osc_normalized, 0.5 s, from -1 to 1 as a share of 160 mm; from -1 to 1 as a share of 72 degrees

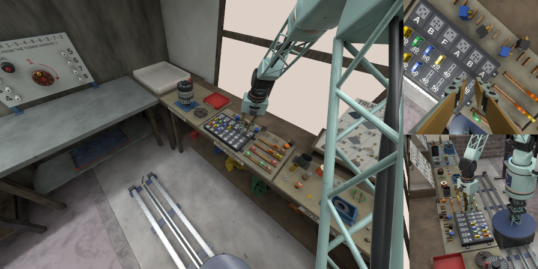R 654 510 75, 0 1 -100, 53 -85 -1, 22. Base. Camera 34 266 711, 47 48 -74, 71 -70 0

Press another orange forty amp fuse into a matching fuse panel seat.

[0.091, -0.759, -0.007, 0.008, -0.004, 0.510, 0.75, 0.000, 0.000, 0.000]
